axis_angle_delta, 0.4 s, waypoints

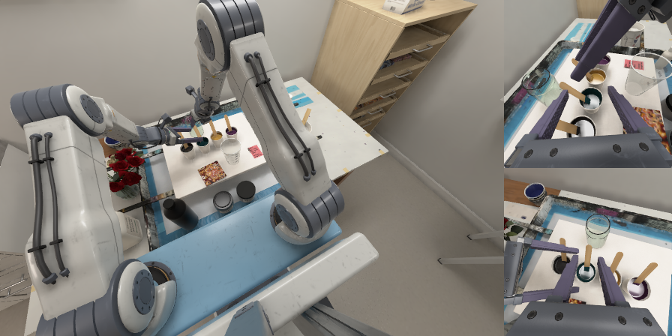R 851 -68 274, 55 22 -80, 24 -97 -10, 37. L 831 -36 232, 28 -76 -58, -94 -35 0, 77. Camera 221 -31 814, 47 -24 -85, -45 -89 0

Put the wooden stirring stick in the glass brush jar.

right position: 1.6 0.3 -2.9; rotation: 0.45 -0.86 0.23 7.5
left position: 0.1 -0.9 -5.8; rotation: 0.95 0.32 0.00 3.1
